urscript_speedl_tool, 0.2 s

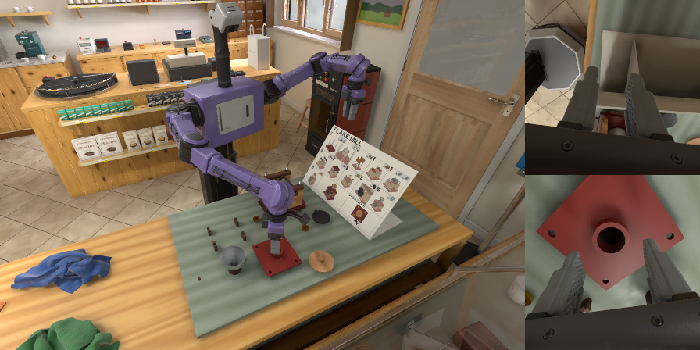R 41 714 594, 0 100 0, -10 0 -99, 60. L 379 492 1114, 0 100 0, 41 0 -91, 30. Base. Camera 816, 0 59 81, 100 1 0

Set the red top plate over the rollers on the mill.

speedl(in_tool([0.007, -0.004, 0.095, 0.00, 0.00, 0.00]), a=5) # right
rq_move(93) # right
speedl(in_tool([0.000, 0.000, 0.000, 0.00, 0.00, 0.00]), a=5) # left
rq_move(174) # left
set_base([0.000, 0.000, 0.00])
